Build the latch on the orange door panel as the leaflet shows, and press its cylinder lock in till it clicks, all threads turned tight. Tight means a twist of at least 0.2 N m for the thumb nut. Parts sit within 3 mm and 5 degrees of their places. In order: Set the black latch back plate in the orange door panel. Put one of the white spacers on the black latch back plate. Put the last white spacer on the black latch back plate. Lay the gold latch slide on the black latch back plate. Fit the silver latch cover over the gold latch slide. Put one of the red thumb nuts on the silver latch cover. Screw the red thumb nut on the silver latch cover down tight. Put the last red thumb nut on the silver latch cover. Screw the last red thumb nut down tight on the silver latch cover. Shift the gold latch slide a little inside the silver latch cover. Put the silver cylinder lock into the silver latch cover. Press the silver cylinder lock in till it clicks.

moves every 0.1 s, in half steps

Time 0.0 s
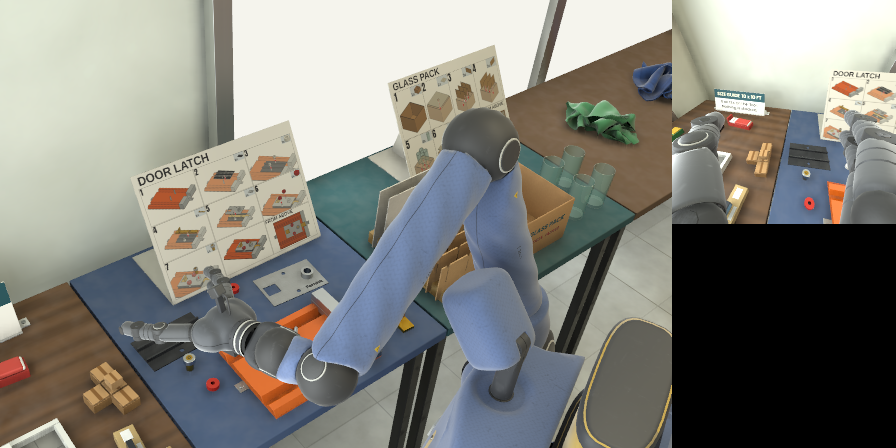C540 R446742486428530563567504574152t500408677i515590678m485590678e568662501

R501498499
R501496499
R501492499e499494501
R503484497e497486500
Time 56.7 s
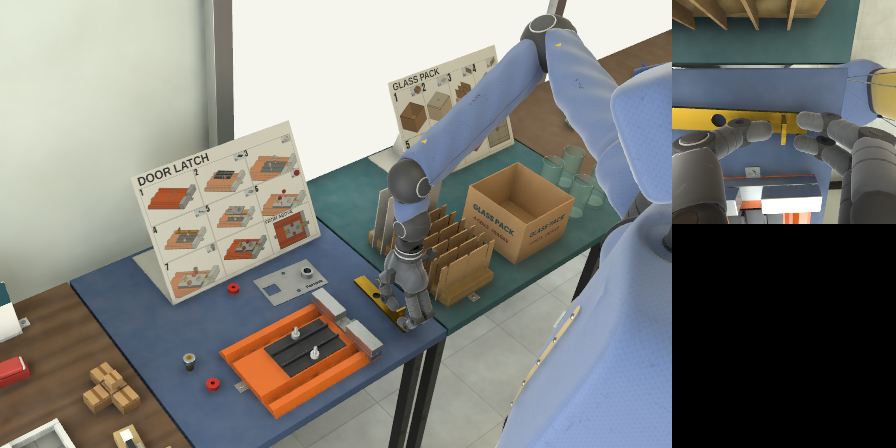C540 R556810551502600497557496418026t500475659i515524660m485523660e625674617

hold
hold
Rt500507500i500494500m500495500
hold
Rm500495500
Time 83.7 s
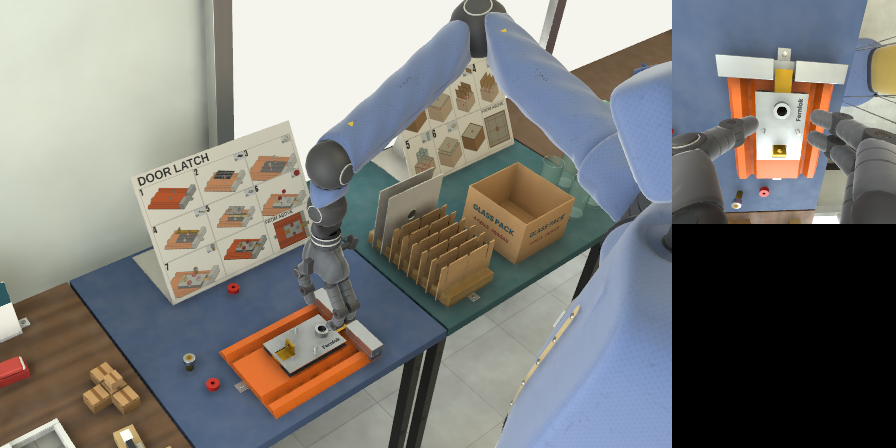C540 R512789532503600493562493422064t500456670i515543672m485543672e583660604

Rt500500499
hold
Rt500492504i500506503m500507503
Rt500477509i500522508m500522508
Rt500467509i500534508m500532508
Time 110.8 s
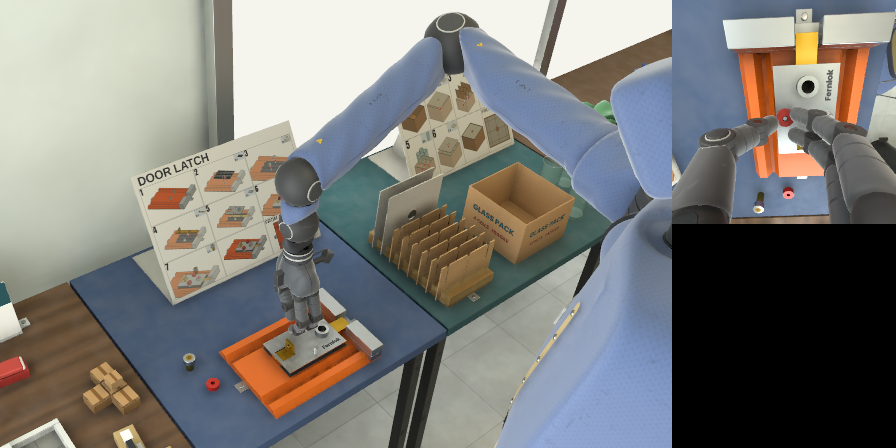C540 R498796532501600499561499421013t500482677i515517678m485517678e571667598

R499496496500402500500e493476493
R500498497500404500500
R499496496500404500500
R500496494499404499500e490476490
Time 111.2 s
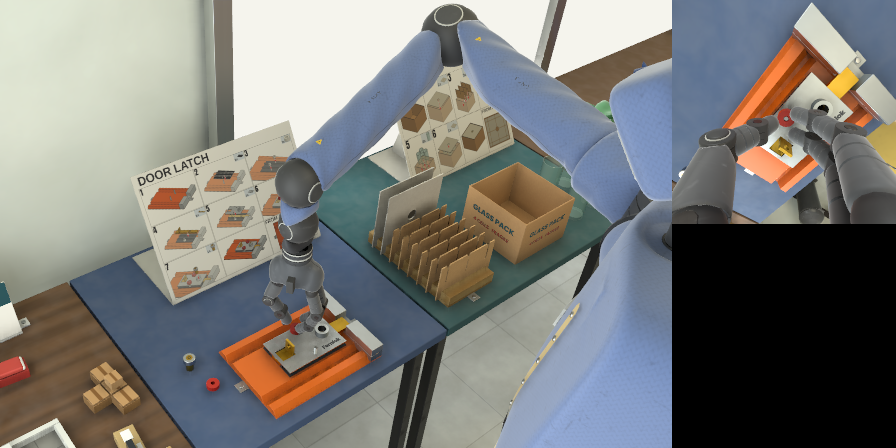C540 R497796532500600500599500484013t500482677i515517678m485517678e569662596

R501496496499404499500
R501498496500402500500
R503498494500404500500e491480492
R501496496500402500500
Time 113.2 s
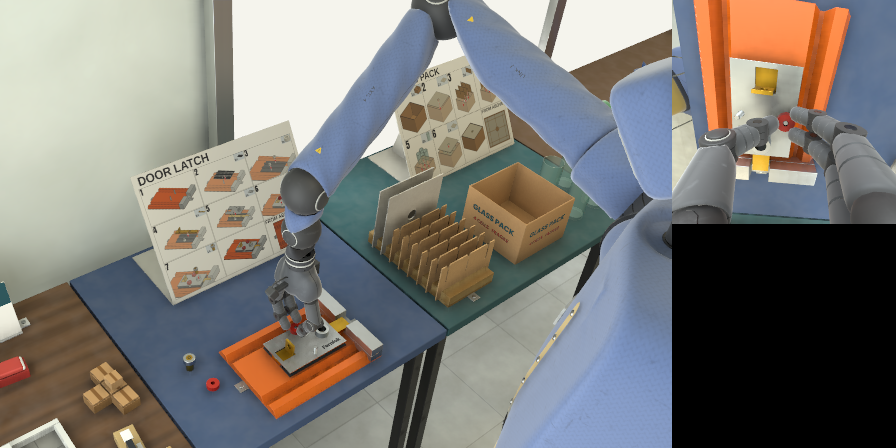C540 R499799531500600500433500574013t500482677i515517678m485517678e561644587

hold
R500502497500542500500
R499502496500584500500
R500502497501600501500e509534517
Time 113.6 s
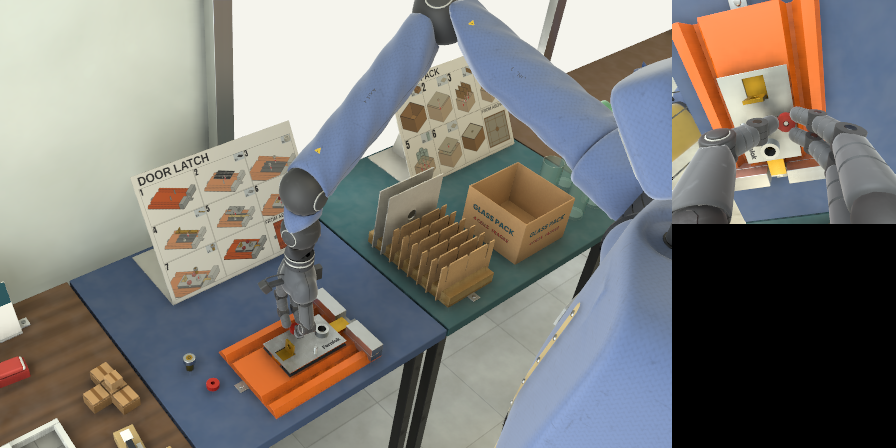C540 R498799531500600500468500595013t500482677i515517678m485518678e562647588

R499500499501600501500
R499500499500600500500
R497500497501602501500e510534515
R500500497501600501500
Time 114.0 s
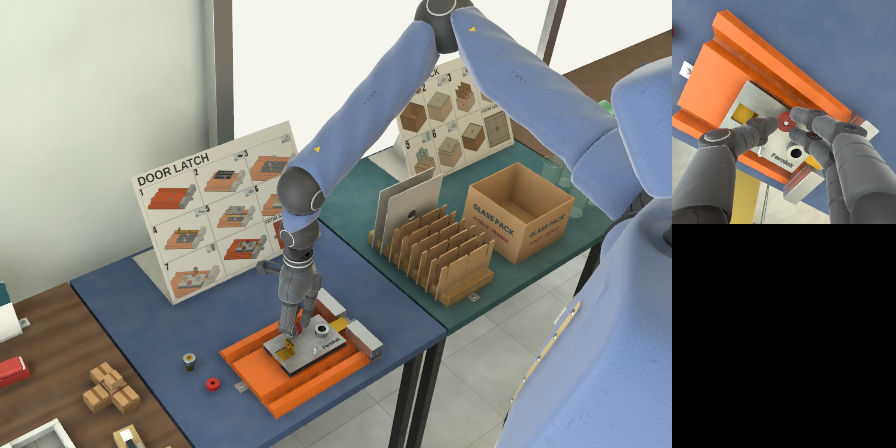C540 R498799531500600500541500591014t500481677i515517678m485518678e564653591

R500500497501600501500t500501500
R500500497501600501500m500497500e510534513
R500502497500600500500m500497499
R500502497500602500500i500499500m500497499e509534511
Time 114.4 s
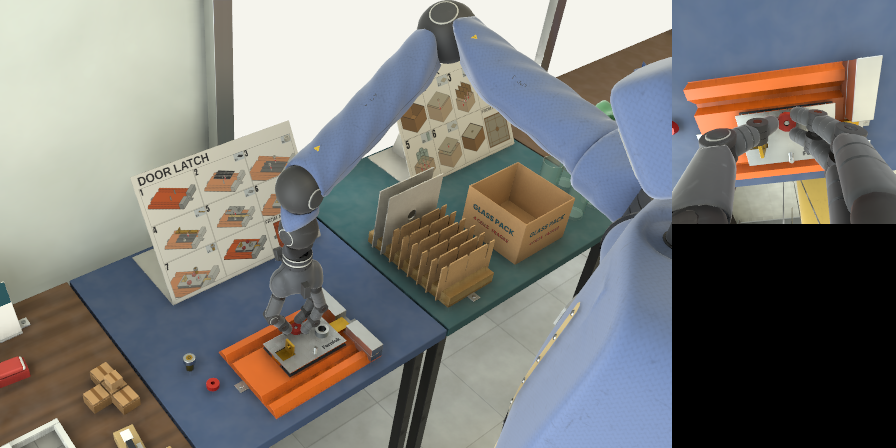C540 R498799532500600500592500538014t500482677i515517678m485518679e567660594

R501500499501598501500m500496499
R500500497501596501500
R500502497500596500500e509530508
R501502499500596500500m500496499
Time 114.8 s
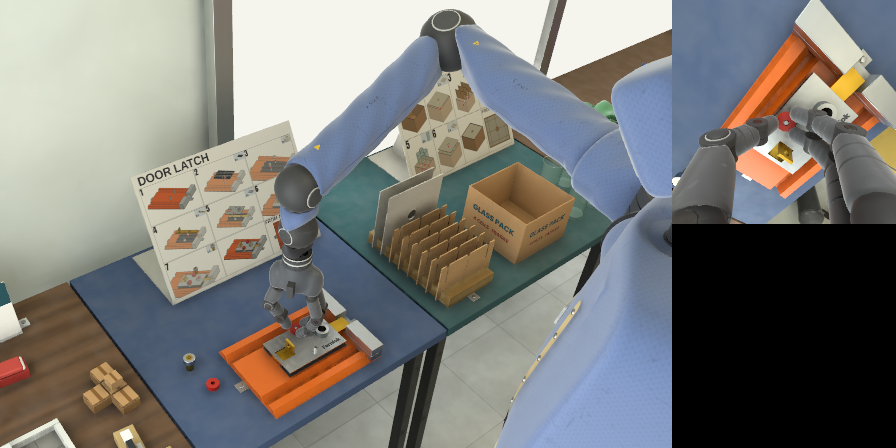C540 R498799532500600500594500466014t500481677i515517678m485517678e569665596

R501500496501596501500
R501500496501596501500i500499499e511530508
R503500497500596500500t500502499
R501500496500596500500m500497499
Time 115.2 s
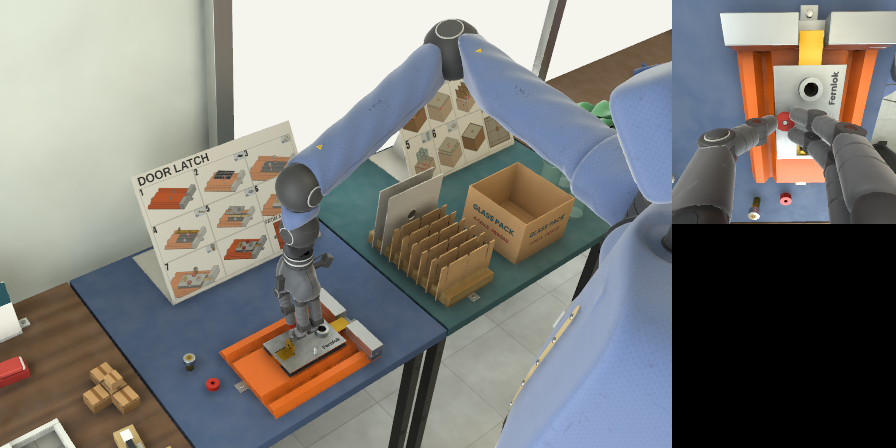C540 R498799532500600499548499412014t500480677i515516677m485516678e571671598

R501500496500596500500t500503499m500498499e507524507
R501502496500596500500
R501502496501596501500t500504499i500500501
R504502496501596501500m500500499
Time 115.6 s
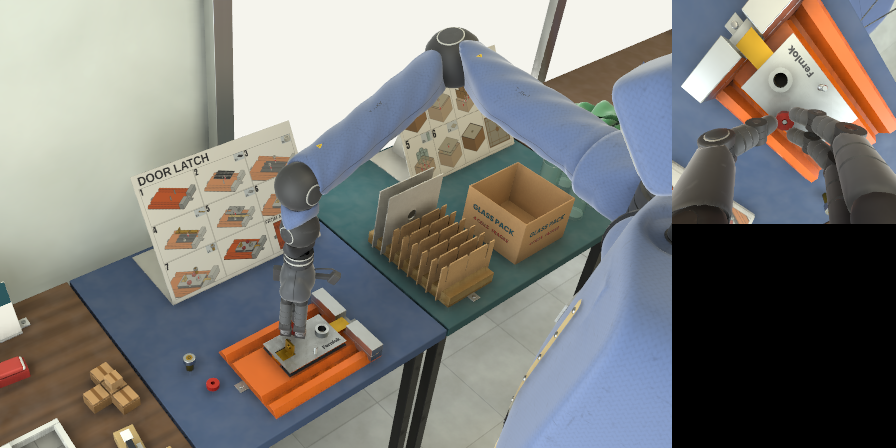C540 R498799532500600500479500402013t500480677i515516677m485515677e573676600

R504502496500596500500t500505498i500501501m500501500
R506502494500596500500e504520504
R504502493500596500500i500502501m500501501e501516501
R503500491501596501500t500505499i500501501m500501501e506524503
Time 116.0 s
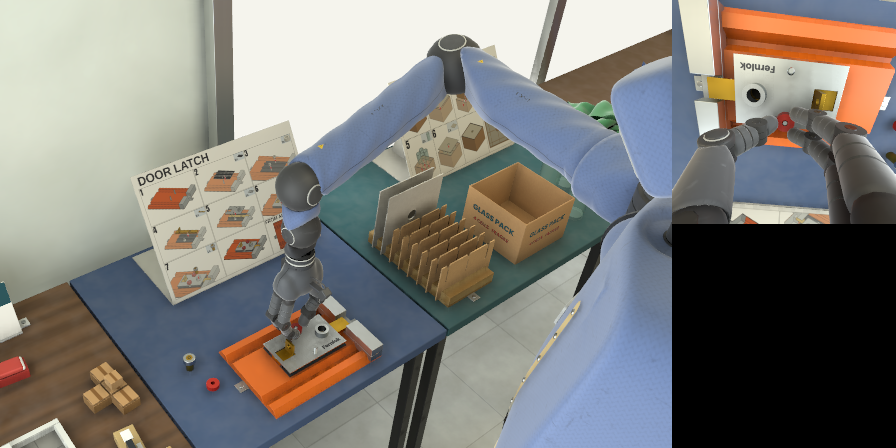C540 R499800533500600500419500442013t500481676i515517678m485516677e574680601

R503500491501594501500t500503499i500499500e506524503
R501502493500594500500t500505498i500496498m500498499e504526501
R500500492500596500500m500497499
R500500492500596500500e504522501
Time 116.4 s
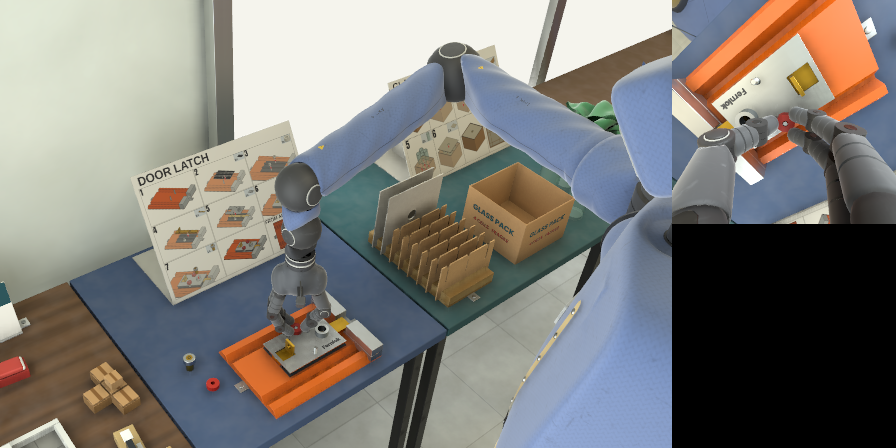C540 R499800532500600500400500509012t500481676i515515677m485516678e575685601

R500498492501580501500i500499500m500497499
R499490493501544501500t500504499e501494501
R500484494e497474500
R500480494t500503499i500498499e500468500
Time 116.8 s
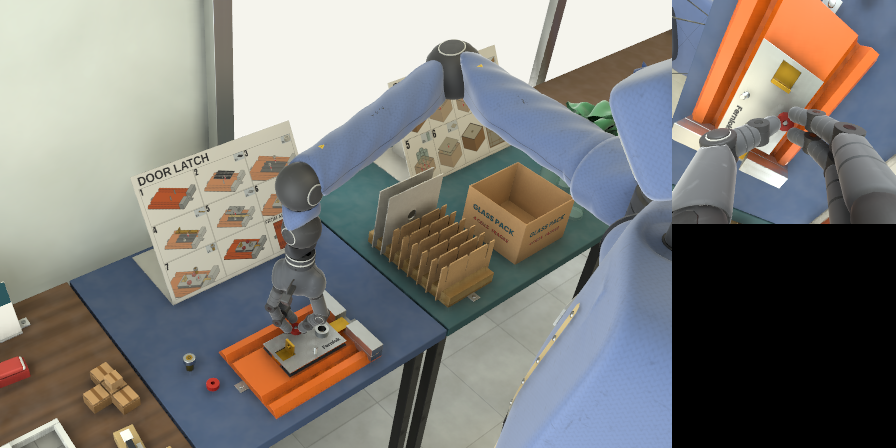C540 R499798531499600501407499537008t500485675i515515677m485515677e574683601

R501482496t500498501i500502501m500502501
hold
Rm500502501
R500496500
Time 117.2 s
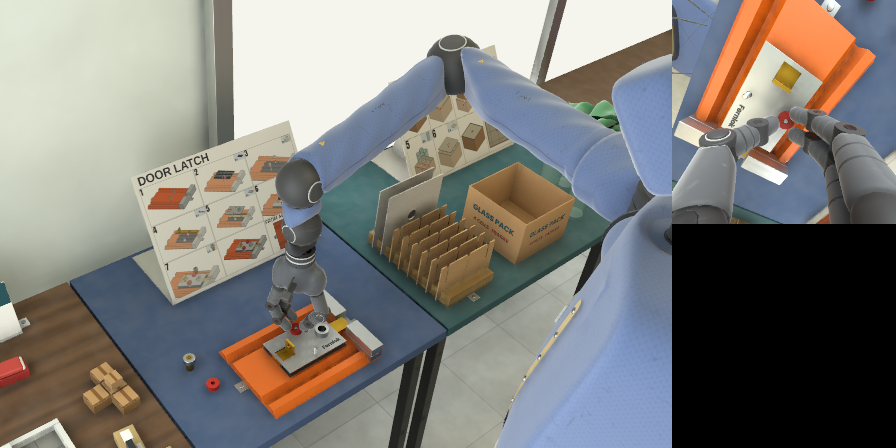C540 R499796531500600500407500537012t500482676i515516678m485517678e574680600

hold
hold
R501496499500462500500
R501496499499422499500
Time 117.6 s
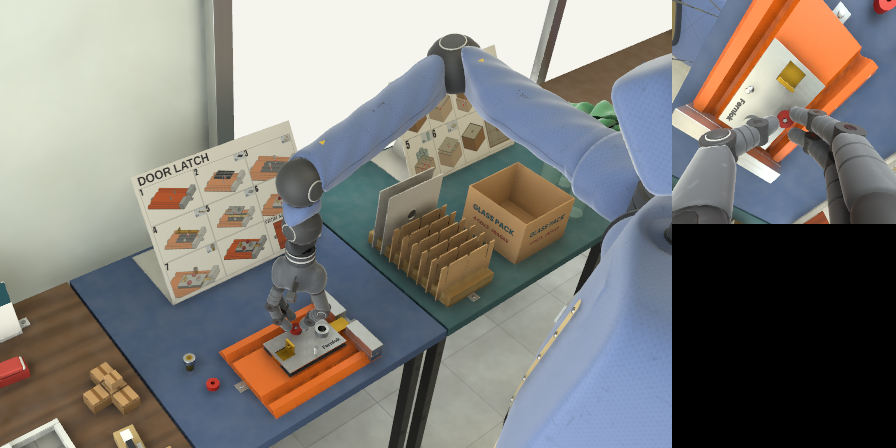C540 R499796532500600500402500518012t500482676i515517678m485517678e574680601

R501496499499408499500e500484500
R500498500499406499500
R500498500500406500500
R500498500500408500500e497482497
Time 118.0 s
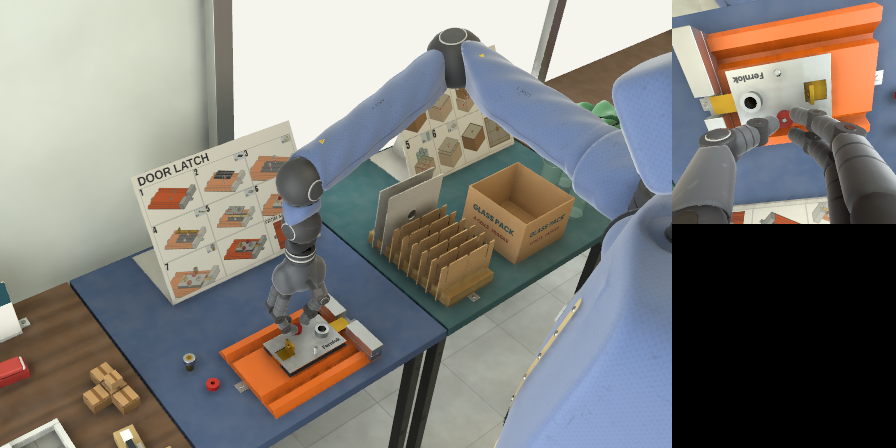C540 R499796532500600500414500448012t500482676i515517678m485517678e574676600

R500496500500408500500
R499496499499408499500e496480499
R499496499499408499500
R499498499500408500500
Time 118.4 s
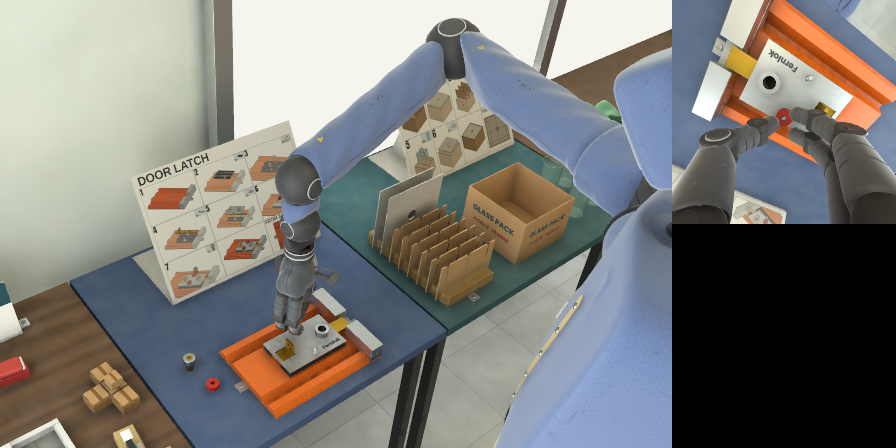C540 R498796532500600499469499405012t500482676i515517678m485517678e572671599

R501500499500408500500e493480493
R499496499500408500500
R497496497500406500500
R499496496499404499500e494480494
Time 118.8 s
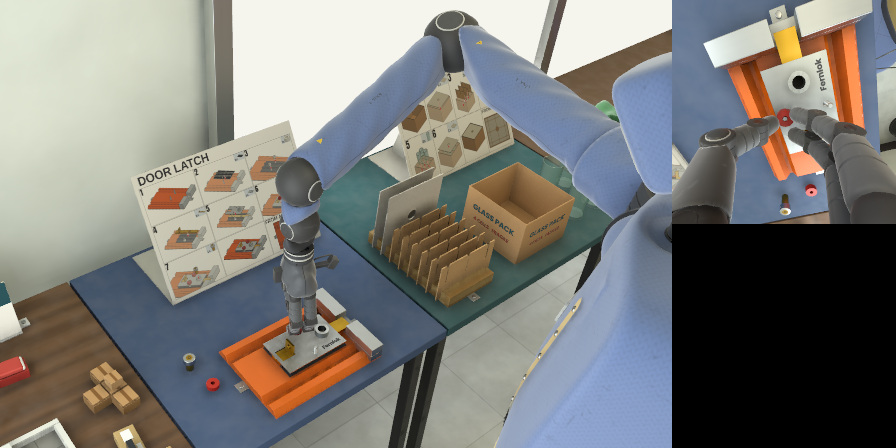C540 R498796532500600500539500408012t500482676i515517678m485517678e571666598

R499496496499402499500
R500498497500404500500
R499496496500404500500e491474492
R500498494500404500500
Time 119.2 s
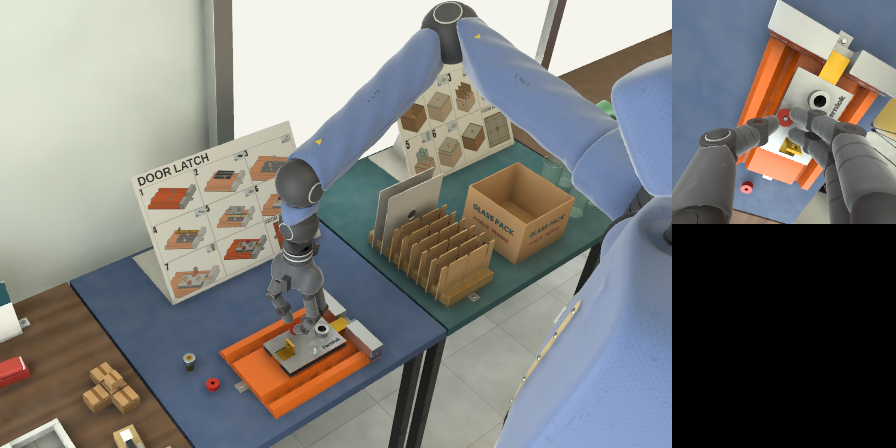C540 R498796532500600500591500459012t500482676i515517678m485517678e569661596

R499496496500402500500
R501498496499404499500e490476490
R501498496499404499500
R500496494500402500500
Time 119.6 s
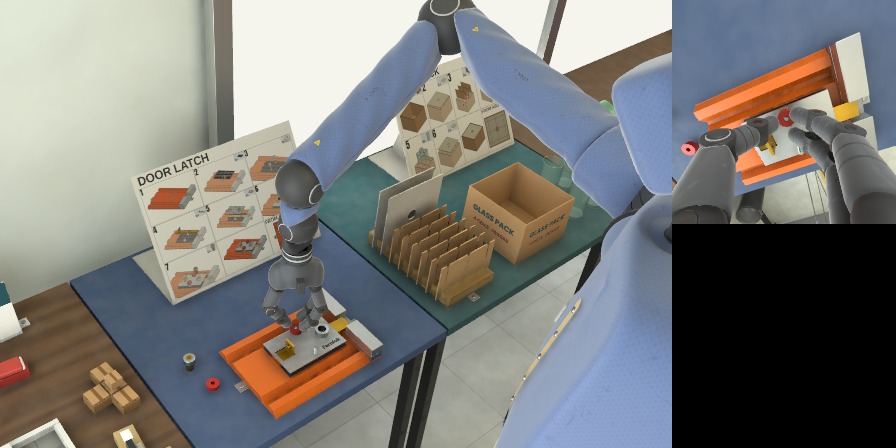C540 R497796532500600500595500531012t500482676i515517678m485517678e566655593

R501498496500402500500e490478487
R501496496500404500500
R503496497500404500500
R503498497499402499500e490476487
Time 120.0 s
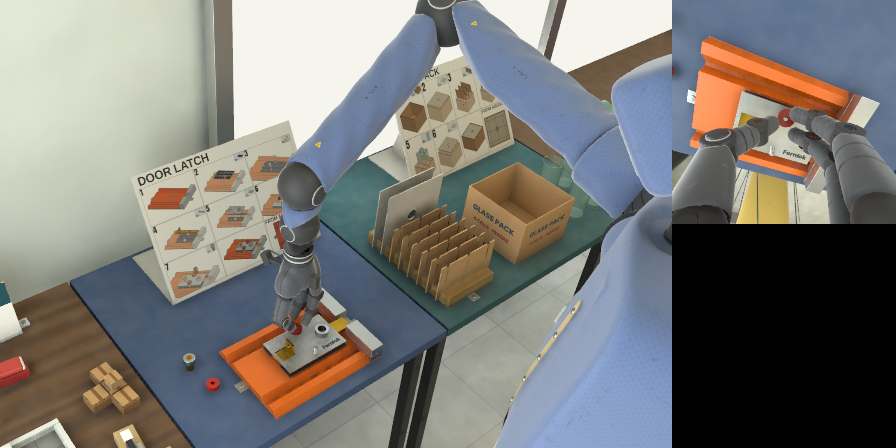C540 R498796531500600500549500587012t500482676i515517678m485517678e564649591

R503498497499402499500
R503496497500404500500
R503496497500404500500e491476486
R503496497499404499500
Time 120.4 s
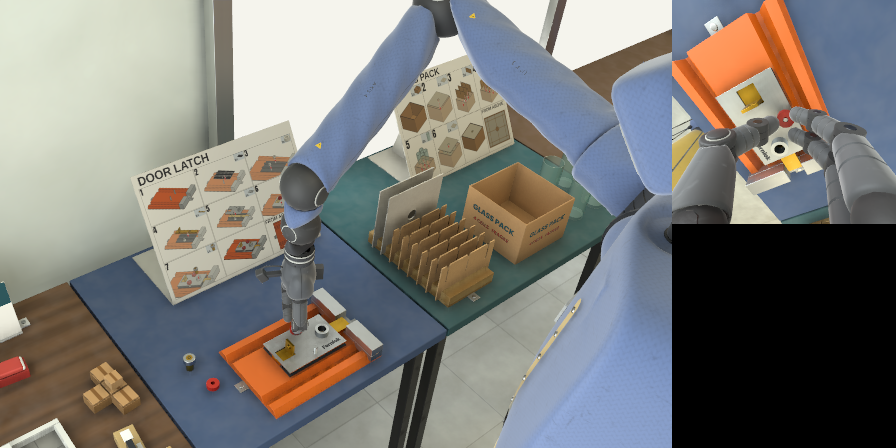C540 R498796531500600500477500597012t500482676i515517678m485517678e562643587

R503496497499404499500e491474483
R501498499500424500500
R501496499500456500500
R503500497500478500500
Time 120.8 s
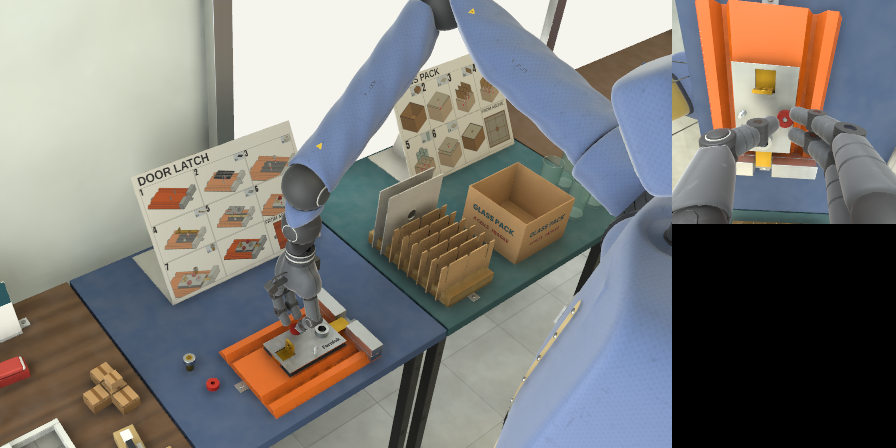C540 R498796531499600500435500576012t500482676i515517678m485517678e560638584

R503506497
R501512499
R500516497
R500512497500500500500
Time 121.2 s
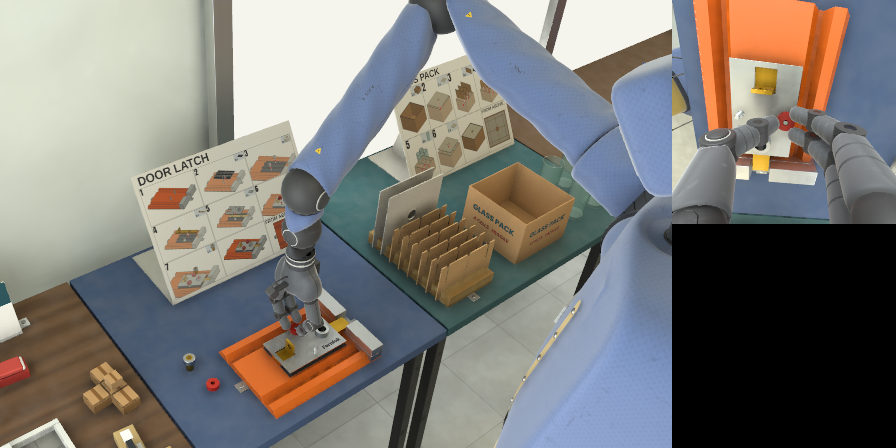C540 R499799531500600500433500575012t500482676i515517678m485516678e559640584

R500504497
hold
R500502497
Rt500499501
hold
R500502497500502500500
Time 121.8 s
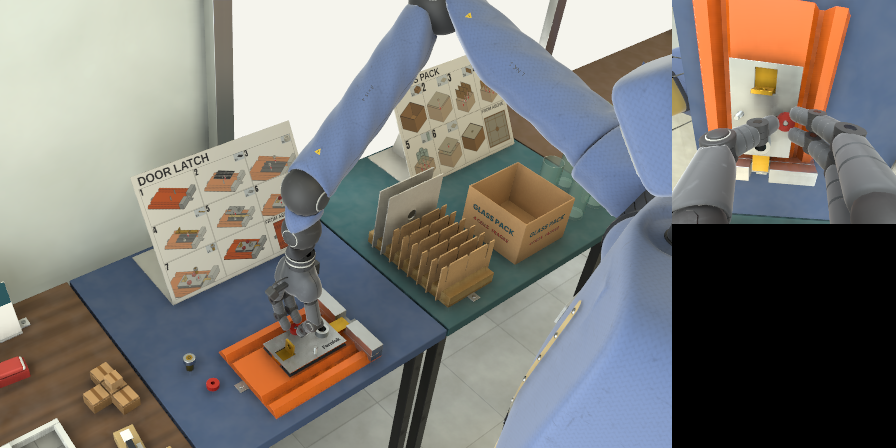C540 R499799531500600500433500575012t500482676i515517678m485516678e559640584

R500502497500530500500e514542525
R499502496500570500500m500501501
R499500499501594501500
R499498499501600501500
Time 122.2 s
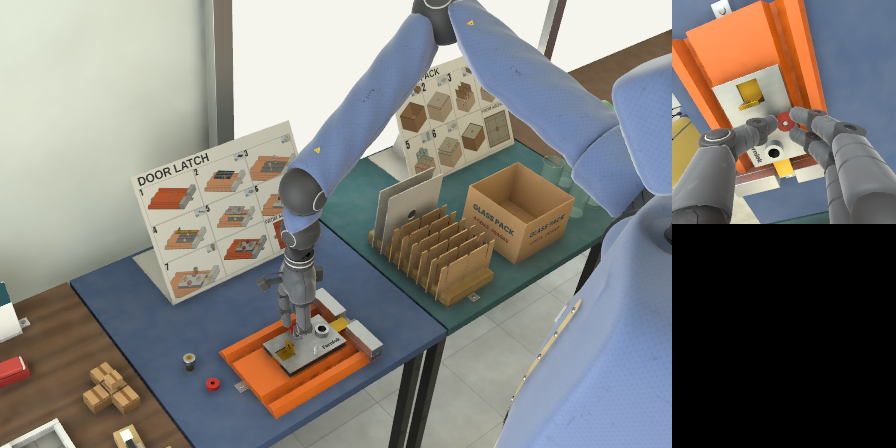C540 R498799531500600500481500598014t500481677i515517678m485518679e562647589

R499498496501600501500
R497498497501598501500m500498499
R499498499501596501500
R499498499501596501500t500501499e510530513
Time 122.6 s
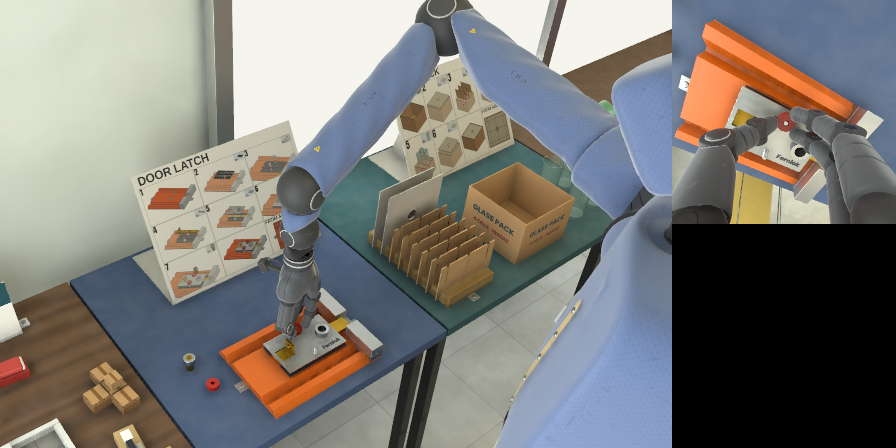C540 R498799531500600500552500585015t500480677i515517678m485518679e565655593

R500500497501598501500t500502499m500497499
R500500497500600500500
R500500497500598500500i500500499e507532510
R499500499501596501500t500502499m500496498
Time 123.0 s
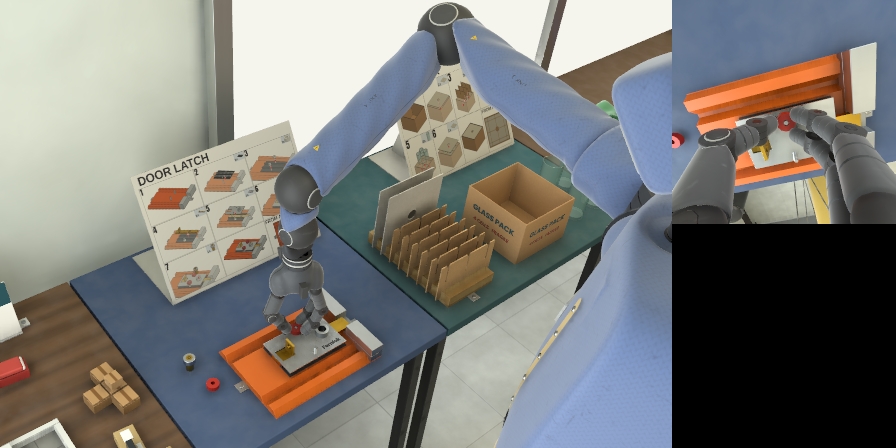C540 R498799532500600500596500526014t500481677i515517678m485518679e567661595

R500500497501596501500
R500500497500594500500t500502499i500499500e513530510
R500500497500594500500
R501498499503594500500
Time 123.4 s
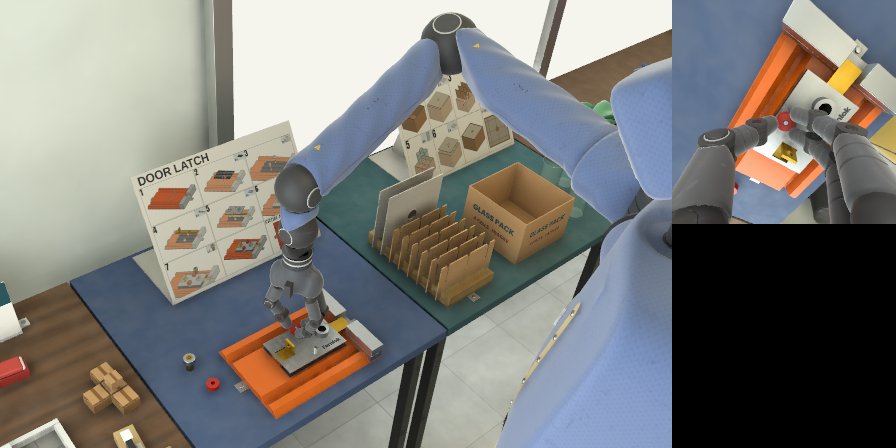C540 R498800532500600500590500456014t500481676i515517678m485517678e569667597

R500500497501592501500e504508504
R501500496501588501500t500503500m500497500
R501498496500588500500e504514504
R503500497500592500500t500504499
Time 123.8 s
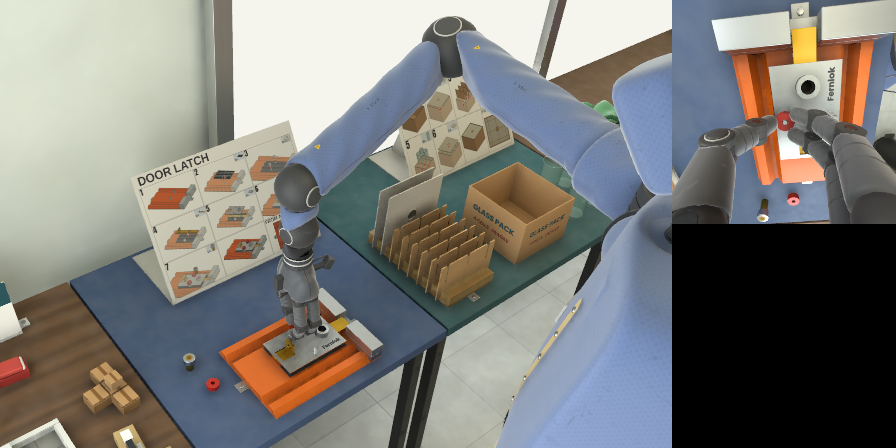C540 R498799533501600500541499409013t500480677i515517678m485516678e570669598

R503500497501594501500i500500501
R503500497501594501500e513528507
R503502494500592500500t500505499
R503500494500594500500m500499500
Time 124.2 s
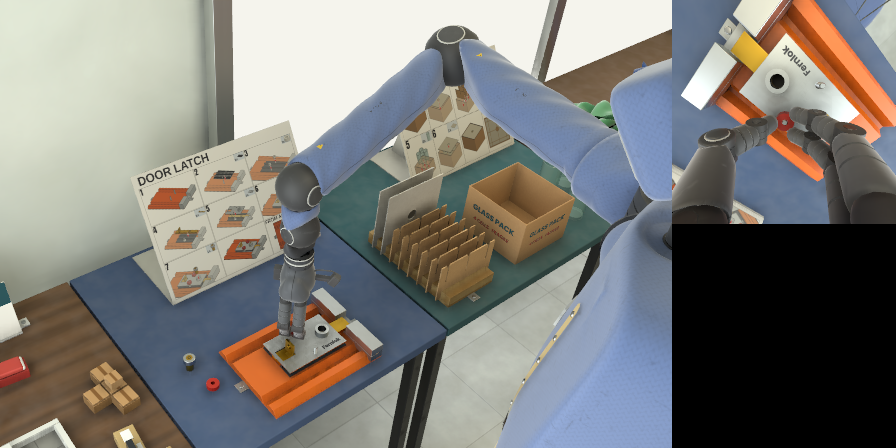C540 R498800533500600499471499404013t500480677i515516678m485515678e572675599

R503502494501594501500t500505498e507522507
R503502494501594501500t500505498
R503502491500594500500t500506498
R503500491500594500500m500500499e506526503
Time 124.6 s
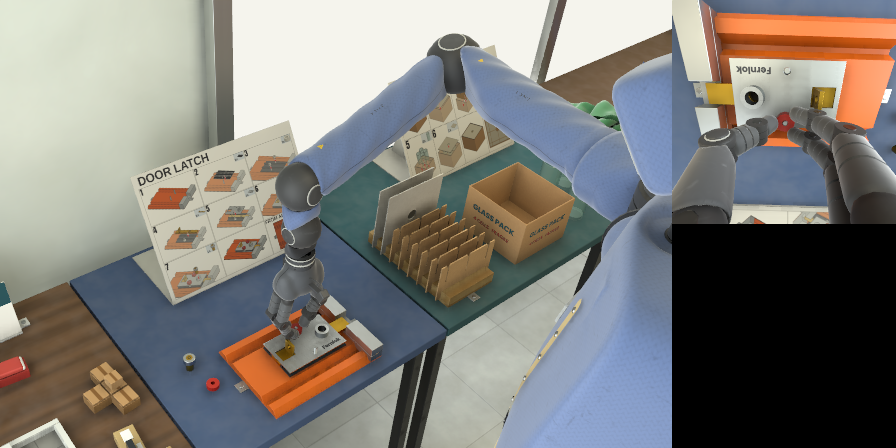C540 R499800532500600500415500448013t500481677i515517679m485516678e574679600

R501502493500594500500t500506498m500501500e506520503
R500502492501594501500
R500500492501594501500
R498500490501594501500i500499499m500499500e504524501
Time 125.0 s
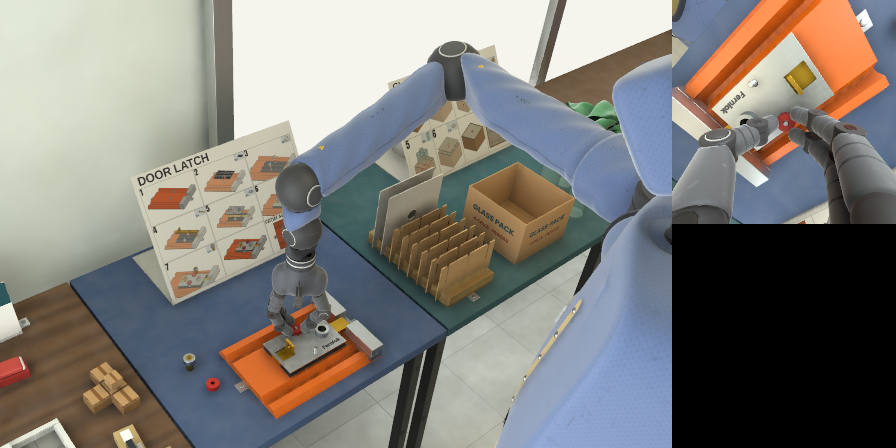C540 R499800532500600500402500517013t500482677i515517679m485517678e575684601

R499496493500566500500e500502500
R499488493500526500500e501484501
R499482493t500505498e499472501
R499482496m500499500e497470503
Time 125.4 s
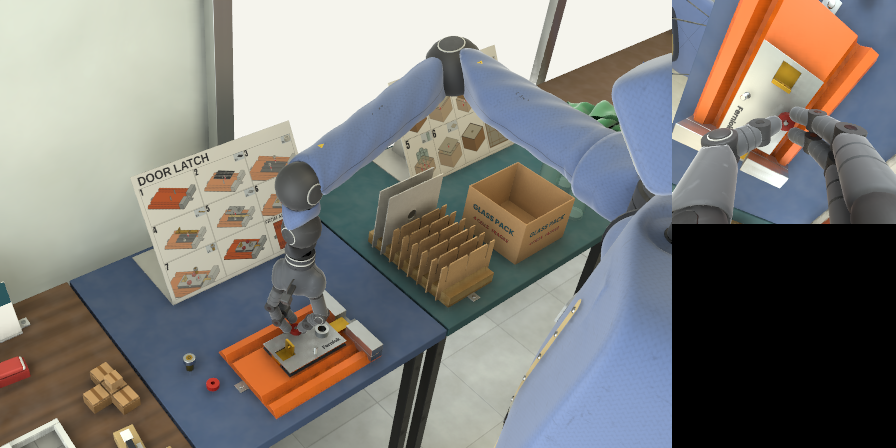C540 R499798531500600500407500537008t500486675i515517678m485516678e574681600

R501486499t500497501e500478503
Rt500496502
hold
Rt500498501
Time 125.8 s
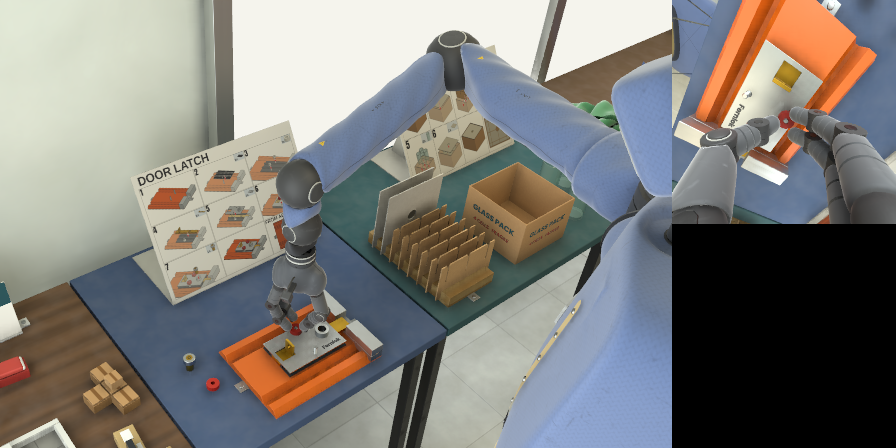C540 R499797531500600500407500537011t500483677i515517678m485516678e574678600

hold
R500496497500472500500t500499500
R501496499500434500500
R500496500500414500500e501482501
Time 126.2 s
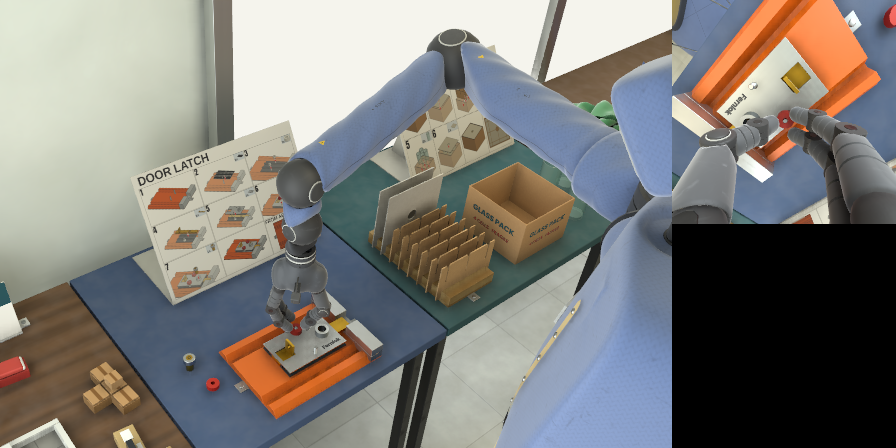C540 R499797532500600500400500505012t500482677i515517678m485516678e574677600

R500496500499408499500
R500496500499408499500
R500498500500406500500e499482499
R501498499500406500500
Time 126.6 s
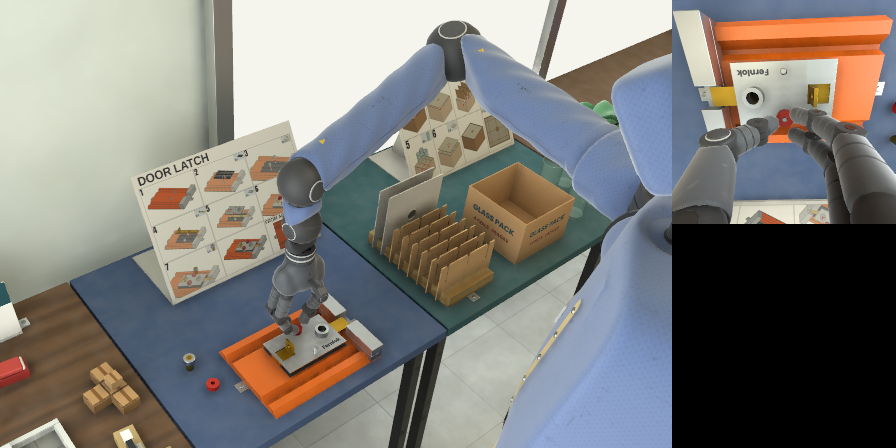C540 R499796532499600500421499439012t500482677i515517678m485516678e573672600

R500498497499408499500e497482497
R499498499499408499500
R497496500500406500500e494478494
R499496499500404500500
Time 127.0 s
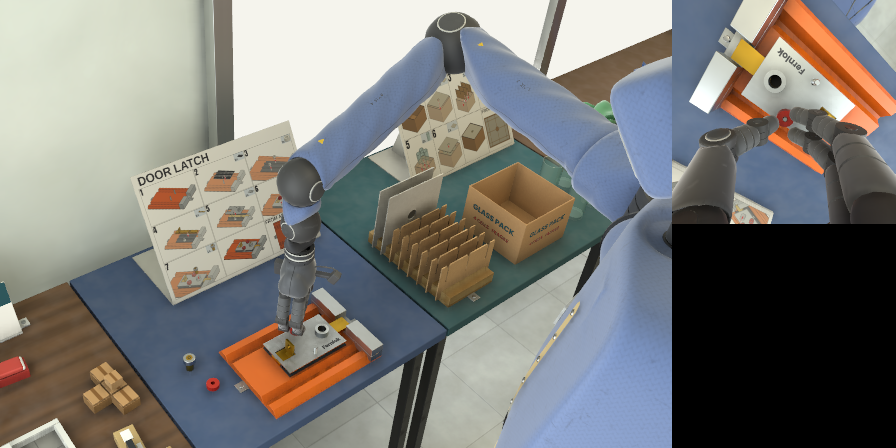C540 R498796533500600500480499402012t500482677i515517678m485516678e572667598

R499496496500404500500
R500498497500402500500e487478490
R499496499500402500500
R497496497500402500500
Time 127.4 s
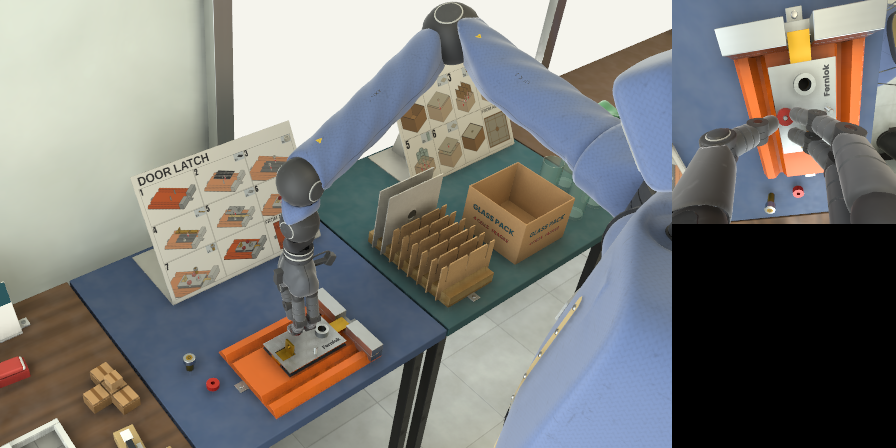C540 R498796532500600500552500415012t500482677i515517678m485516678e569661597

R499500496500404497500e489478489
R499498496499404499500
R499496496500402500500
R501496496500402500500e490476490
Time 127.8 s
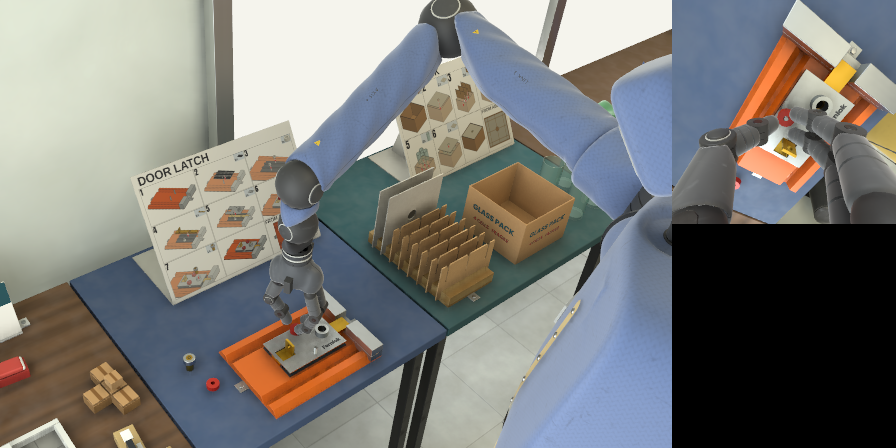C540 R497797532500600500596500472012t500482677i515517678m485516678e567657594

R501496496500404500500
R500496494500402500500e489474486
R501498496499404499500
R501496496499404499500e491472486
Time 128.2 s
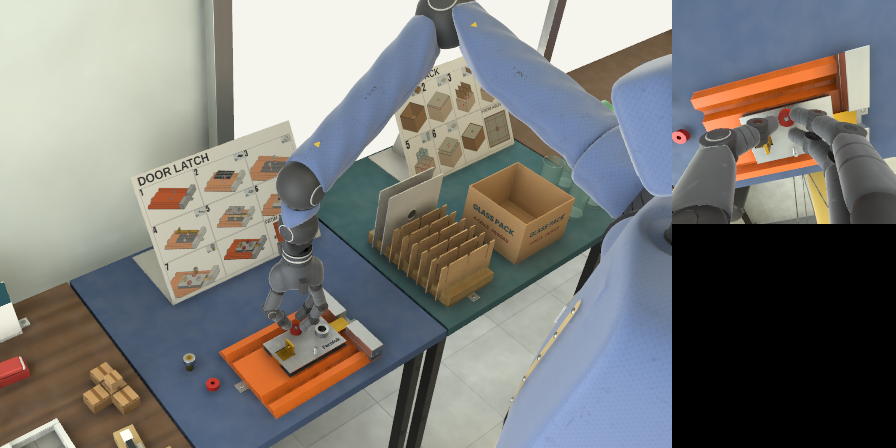C540 R498796532500600500590500544012t500482677i515517678m485516678e564650591

R503498497500402500500
R501496496500402500500
R501496496499402499500e489478486
R503498497499402499500
